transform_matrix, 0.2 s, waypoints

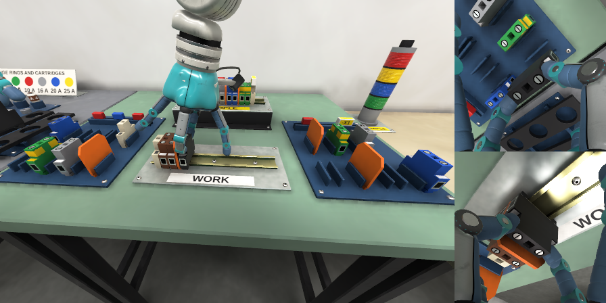R 407 118 46, -2 25 -97, -100 -5 1, 33, tips 0 -21 121, 76 0 122, 0 25 121, -84 0 118. L 353 414 116, 2 -24 -97, -100 -7 0, 33, tips 0 22 121, 77 0 122, 0 -24 122, -81 0 120. Base. Head 7 36. Camera 162 11 206, 80 11 -59, 13 -99 0
right matrix: 0.045 -0.999 -0.021 0.407 -0.966 -0.049 0.253 0.118 -0.254 0.009 -0.967 0.046; gripper: 0.033; thumb: 0.000 -0.021 0.121; index: 0.076 0.000 0.122; middle: 0.000 0.025 0.121; ring: -0.084 0.000 0.118
left matrix: 0.064 -0.998 0.019 0.353 -0.969 -0.067 -0.240 0.414 0.240 -0.004 -0.971 0.116; gripper: 0.033; thumb: 0.000 0.022 0.121; index: 0.077 0.000 0.122; middle: 0.000 -0.024 0.122; ring: -0.081 0.000 0.120
base: 0.000 0.000 0.000
head: 0.130 0.628

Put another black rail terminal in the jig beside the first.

right matrix: 0.045 -0.999 -0.027 0.406 -0.968 -0.050 0.244 0.116 -0.245 0.015 -0.969 0.047; gripper: 0.017; thumb: 0.000 0.009 0.100; index: 0.075 0.000 0.122; middle: 0.000 -0.020 0.084; ring: -0.086 0.000 0.117
left matrix: 0.064 -0.998 0.018 0.355 -0.968 -0.067 -0.240 0.415 0.241 -0.002 -0.971 0.116; gripper: 0.018; thumb: 0.000 -0.009 0.100; middle: 0.000 0.021 0.083; ring: -0.085 0.000 0.117
